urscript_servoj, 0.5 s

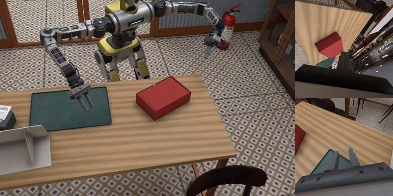R joints 66 101 -71 100 -76 40 -25, 452 -517 147, 71 11 -70, 28 -95 13, 30. L joints 84 64 -71 95 118 -57 -95, 531 211 226, 39 -71 -59, 71 -18 68, 0. Torso joints 321. Base. Camera 1503 -979 1377, -55 44 -71, 58 81 5
servoj([1.1529, 1.7639, -1.2346, 1.7451, -1.3244, 0.7006, -0.4360]) # right
rq_move(185) # right
servoj([1.4578, 1.1184, -1.2450, 1.6534, 2.0618, -1.0001, -1.6506]) # left
rq_move(255) # left
set_torso([0.321])
set_base([0.000, 0.000, 0.0000])

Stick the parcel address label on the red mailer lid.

servoj([1.2504, 1.9681, -1.4090, 1.6105, -1.1717, 0.6477, -0.9706]) # right
servoj([1.4401, 1.1736, -1.2315, 1.6700, 2.0975, -0.9643, -1.6071]) # left
